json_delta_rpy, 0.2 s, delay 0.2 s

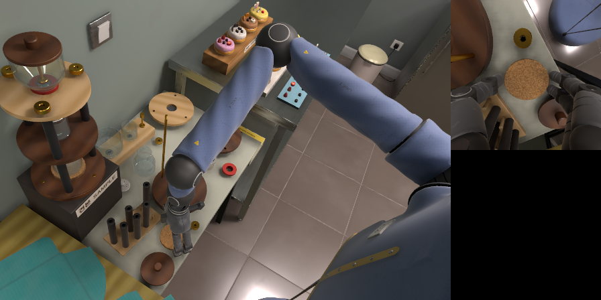R 587 137 761, 0 0 -100, -90 43 0, 87, tips 0 -55 177, 15 55 178, -15 54 178. Camera 298 517 1816, 29 -56 -77, -75 -64 18

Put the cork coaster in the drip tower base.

{"arm": {"position": {"x": 0.6, "y": -0.6, "z": 9.4}, "grip": 0.45, "thumb": {"thumb_x": 0.0, "thumb_y": 7.1, "thumb_z": 0.0}, "index": {"index_x": 0.0, "index_y": -4.2, "index_z": -0.5}, "middle": {"middle_x": 0.0, "middle_y": -4.2, "middle_z": -0.5}}}
